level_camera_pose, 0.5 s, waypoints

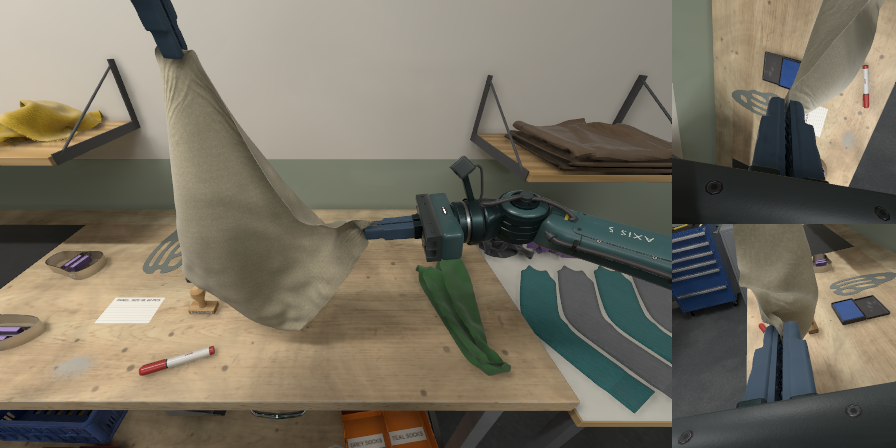R 58 251 351, -98 18 10, 10 -4 99, 2. L -179 5 356, -2 91 42, -9 42 -90, 2. Base. Head 0 34. Camera 1205, 0 56 83, 100 0 0
R514563338402518510510496599002 L455501339498591542491542410002 B500500500 E500500

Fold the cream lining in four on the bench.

R522558334413547516511488599000 L450511334499592539490539409000
